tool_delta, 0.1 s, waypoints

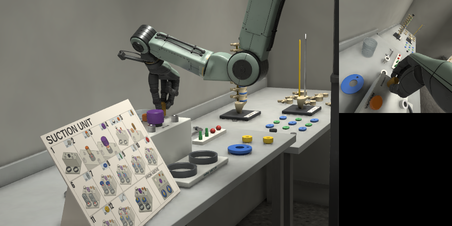R -42 383 1863, -3 100 -1, 53 2 85, 17, tips 19 37 149, 31 73 149, 8 72 149, -13 51 68. Base. Camera 568, -1 22 98, 100 4 0

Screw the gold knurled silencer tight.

R500503499500500501484t503516495i499494498m500497499r500500500 B500500500
